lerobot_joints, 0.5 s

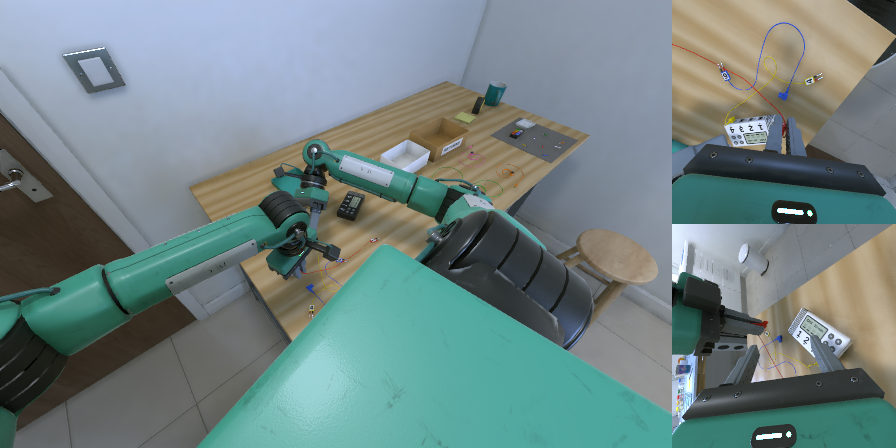R joints 18 56 -18 97 -71 101 -41, 453 -348 95, -32 70 -63, 79 -16 -59, 76. L joints 78 -18 -98 83 -104 81 -72, 390 -272 83, 4 -7 -100, -10 99 -8, 7. Torso joints 652. Camera 105 -64 641, 42 -51 -75, -77 -64 0
{"right_j1.pos": 17.7, "right_j2.pos": 55.9, "right_j3.pos": -18.0, "right_j4.pos": 97.1, "right_j5.pos": -70.8, "right_j6.pos": 100.7, "right_j7.pos": -41.3, "right_grip.pos": 69, "left_j1.pos": 77.6, "left_j2.pos": -17.6, "left_j3.pos": -97.6, "left_j4.pos": 83.1, "left_j5.pos": -104.5, "left_j6.pos": 81.1, "left_j7.pos": -71.8, "left_grip.pos": 6, "t1.pos": 652.2}

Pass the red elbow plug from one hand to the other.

{"right_j1.pos": 20.5, "right_j2.pos": 54.8, "right_j3.pos": -20.2, "right_j4.pos": 94.6, "right_j5.pos": -71.3, "right_j6.pos": 101.8, "right_j7.pos": -63.2, "right_grip.pos": 69, "left_j1.pos": 76.8, "left_j2.pos": -18.4, "left_j3.pos": -98.3, "left_j4.pos": 78.8, "left_j5.pos": -101.4, "left_j6.pos": 82.8, "left_j7.pos": -77.7, "left_grip.pos": 0, "t1.pos": 652.2}
